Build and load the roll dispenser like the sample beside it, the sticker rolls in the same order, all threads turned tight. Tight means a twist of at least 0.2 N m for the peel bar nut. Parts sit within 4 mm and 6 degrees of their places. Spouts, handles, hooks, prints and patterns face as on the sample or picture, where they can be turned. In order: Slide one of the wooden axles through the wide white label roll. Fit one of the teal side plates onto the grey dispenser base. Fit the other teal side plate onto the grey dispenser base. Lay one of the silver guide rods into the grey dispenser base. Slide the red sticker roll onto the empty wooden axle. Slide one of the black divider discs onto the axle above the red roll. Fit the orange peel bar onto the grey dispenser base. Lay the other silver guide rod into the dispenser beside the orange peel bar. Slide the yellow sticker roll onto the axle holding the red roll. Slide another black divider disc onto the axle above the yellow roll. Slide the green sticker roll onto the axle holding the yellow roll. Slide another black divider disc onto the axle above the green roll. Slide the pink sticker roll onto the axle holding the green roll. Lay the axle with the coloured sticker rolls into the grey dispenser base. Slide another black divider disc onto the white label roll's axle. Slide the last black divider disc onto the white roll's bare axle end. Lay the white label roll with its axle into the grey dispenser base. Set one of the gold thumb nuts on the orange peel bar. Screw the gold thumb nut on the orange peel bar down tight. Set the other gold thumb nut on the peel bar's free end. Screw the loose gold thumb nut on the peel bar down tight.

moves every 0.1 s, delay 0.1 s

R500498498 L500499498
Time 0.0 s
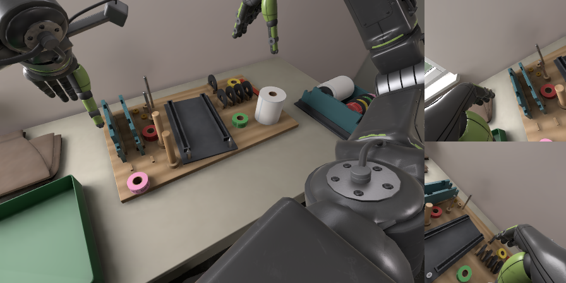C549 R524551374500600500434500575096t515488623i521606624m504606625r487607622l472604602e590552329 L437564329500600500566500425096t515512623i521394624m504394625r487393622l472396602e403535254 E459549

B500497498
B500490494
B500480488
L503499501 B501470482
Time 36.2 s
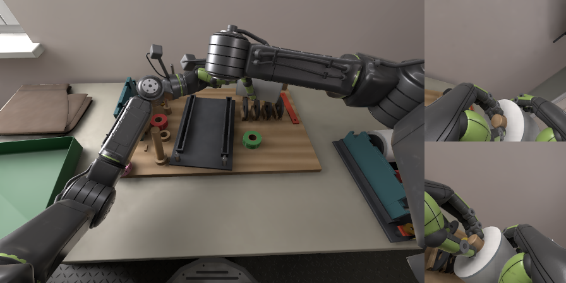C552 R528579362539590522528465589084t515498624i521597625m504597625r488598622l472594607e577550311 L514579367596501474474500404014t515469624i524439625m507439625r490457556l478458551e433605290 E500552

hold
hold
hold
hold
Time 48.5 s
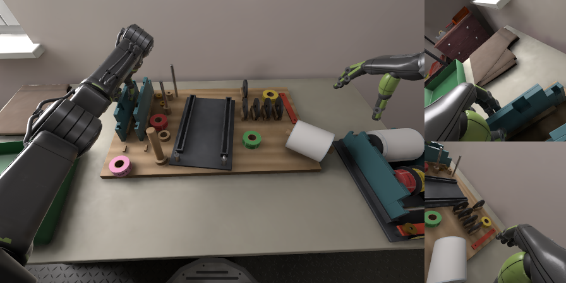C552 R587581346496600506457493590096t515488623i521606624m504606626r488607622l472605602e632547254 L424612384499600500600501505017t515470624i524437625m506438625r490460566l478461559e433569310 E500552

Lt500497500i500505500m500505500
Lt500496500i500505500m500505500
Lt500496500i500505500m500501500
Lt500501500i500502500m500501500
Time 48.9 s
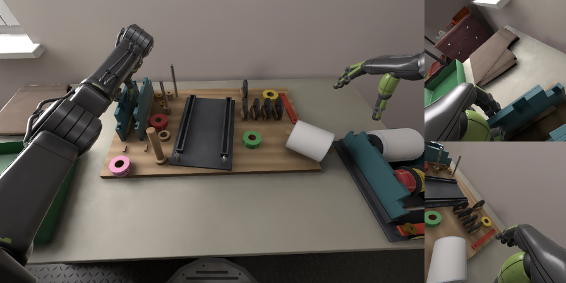C552 R587581347496600506457493590096t515488623i521606624m504606626r488607622l472605602e632547254 L424612384499600500600501505010t515467624i524442626m507443626r490460566l478461559e433569310 E500552

Lt501491497i499504498m499505497r500500499
Lt502480493i498509496m499511495r500500497l501500497
Lt503472488i497513494m499514493
Lr500500497
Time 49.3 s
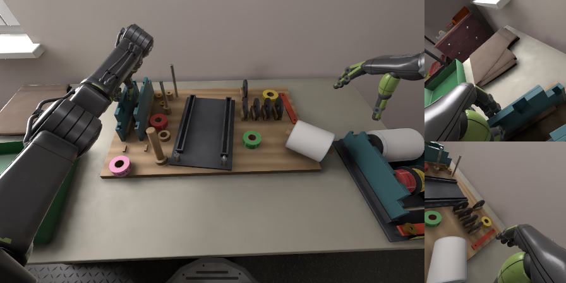C552 R587581347496600506457493590096t515488623i521606624m504606626r488607622l472605602e632547254 L424612384499600500600501505007t515466624i524444625m506444625r490460564l479461558e433569310 E500552

Li497513495r500500497l501500498
Lt503474489l501499498
Lr500500497l500500498
Lr500500497l500500498
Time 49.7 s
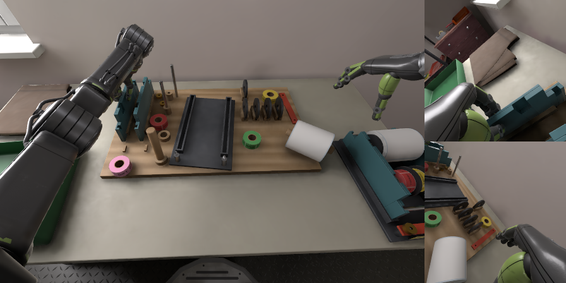C552 R587581346496600506457493590096t515488623i521606624m504606626r488607622l472605602e632547254 L424612384499600500600501505006t515465624i523444625m507444625r490460561l479460555e433569310 E500552

hold
Lr500499498l500499498
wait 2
L499498499r499499499l500499499
L499491499
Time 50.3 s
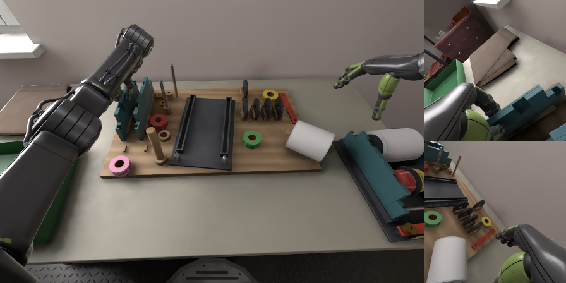C552 R587581346496600506457493590096t515488623i521606624m504606626r488607622l472605602e632547254 L424612384499600500600501504006t515465624i523444625m507444625r491459558l479460552e433569310 E500552

L500481499
L501471498r500499499l500499499
L502465497500500499500
L504462497
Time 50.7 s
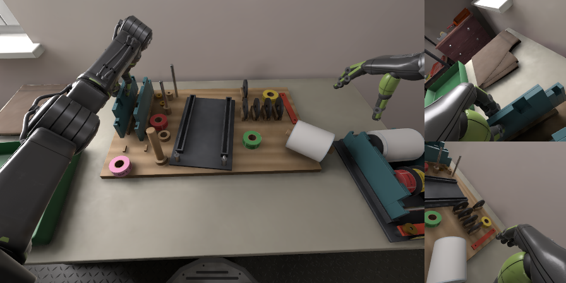C552 R588581346496600506457493590096t515488623i521606624m504606626r488607622l472605602e632547254 L425603384500600500600500504006t515465624i523443625m507444625r490458556l478458551e433565311 E500552

L506462497500501499500e500478503
L509461497e496466502
Re499500501 L511455496500501498500e494453501
L512449495e501448498
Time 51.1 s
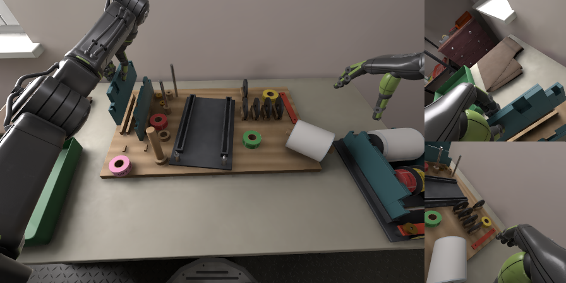C552 R588581346496600506457493590096t515488623i521606624m504606626r488607622l472605602e632547254 L428587384501600500600499503006t515465624i523443625m507444625r490458556l478458551e431551312 E500552

L517448493500502497500e507450497
L525453492500502497500e514456495
L536466490501503496500e515466496
L545483488501504494500e513478496
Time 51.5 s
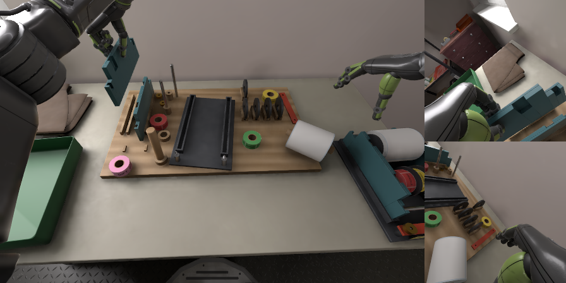C552 R588581346496600506457492590096t515488623i521606624m504606626r488607622l472605602e632547254 L438567381505600501600495501006t515465624i523443625m507444625r490458556l478458551e435533311 E500552

L550496486500505493500e512486497
L550502486500504494500e514489497
L542518488501503495500e508497500
L532535490501503495500e501508503
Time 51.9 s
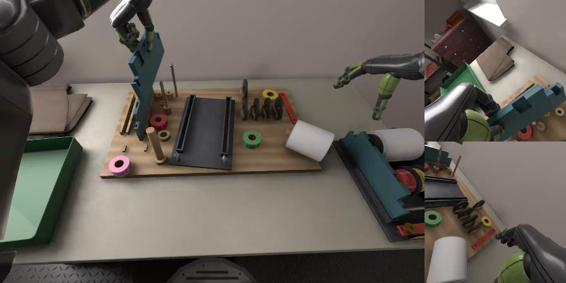C552 R587581346496600506457493590096t515488623i521606624m504606626r488607622l472605602e632547254 L457565377512599501599488495006t515465624i523443625m507444625r490458556l478458551e438528310 E500552

L522545492500502496500e499518505
Re500497501 L516550494500501497500e500524506
L513550495500501498500e501526506
L512547495500502498500t502475489r500499499e502525505
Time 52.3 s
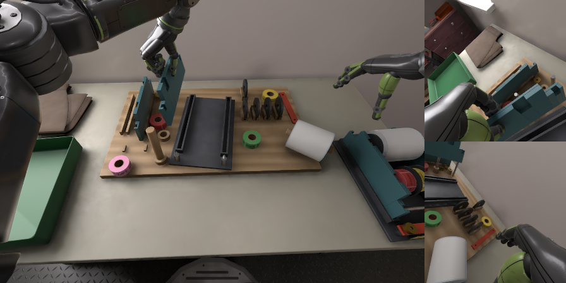C552 R587581346496600506457493590096t515488623i521606624m504606626r488607622l472605602e632547254 L469584374517599502598483492006t515465624i523443625m507444625r490458556l478458551e438534311 E500552

L510536496e502520502
L506524497e503514501
L502511498e504505501
L500502498e502502500
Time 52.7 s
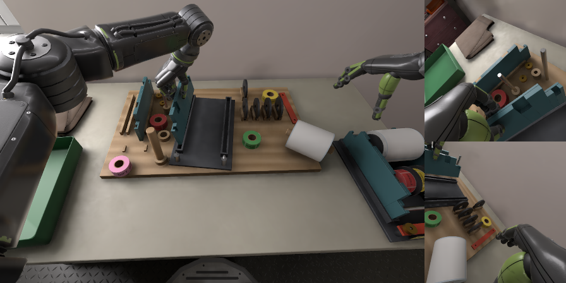C552 R587581346496600506457493590096t515488623i521606624m504606626r488607622l472605602e631546254 L474601373519598502598482490006t515465624i523443625m507444625r490457555l478458551e438543313 E500552

hold
L499498499500500499500
hold
L498498500501501501500
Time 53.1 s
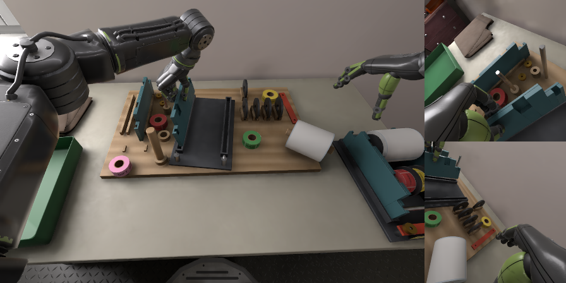C552 R587581346496600506457493590096t515488623i521606624m504606626r488607622l472605602e632546254 L474602373519598502598481490006t515465624i523443625m507444625r490457555l478458551e438543313 E500552

L497498500502501502500
L498501499
L499503499
L499504499
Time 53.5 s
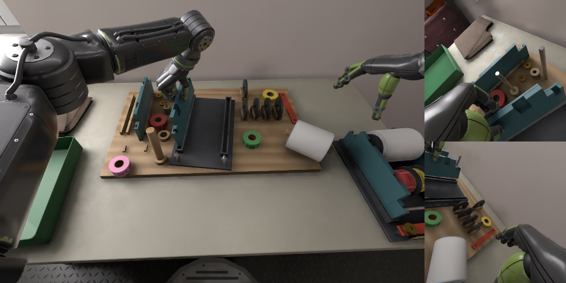C552 R587581346496600506457493590096t515488623i521606624m504606626r488607622l472605602e631546254 L473603373517598503598483489006t515465624i523443625m507444625r490457555l478458551e438544313 E500552

L499504499
L499502497
L498499496
L498498497
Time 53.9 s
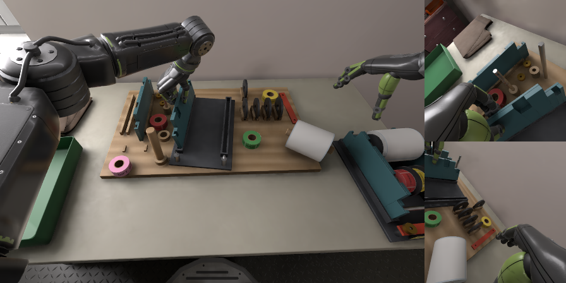C552 R587581346496600506457493590096t515488623i521606624m504606626r488607622l472605602e631546254 L474605373517598503598483489006t515465624i523443625m507444625r490457555l478458551e438545313 E500552

L499499499499500500500
L500501499498501500500
L499501500
L499501499498500500500
